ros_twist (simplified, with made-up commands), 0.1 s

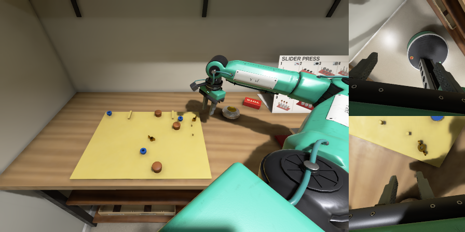R 447 -501 95, 1 0 -100, 99 -11 1, 37. L 351 351 328, 0 1 -100, 0 -100 -1, 110. Base. Head -37 42. Camera 120 -52 528, 59 -45 -67, -61 -80 0

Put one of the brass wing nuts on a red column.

right_twist: {linear: {x: 0.118, y: 0.090, z: -0.069}, angular: {x: 0.00, y: 0.03, z: 0.07}}
right_gripper: {position: 0.037}
left_twist: {linear: {x: 0.000, y: 0.000, z: 0.000}, angular: {x: 0.00, y: 0.00, z: 0.00}}
left_gripper: {position: 0.110}
cmd_vel: {linear: {x: 0.000, y: 0.000}, angular: {z: 0.00}}
head: {pan: 0.00, tilt: 0.00}
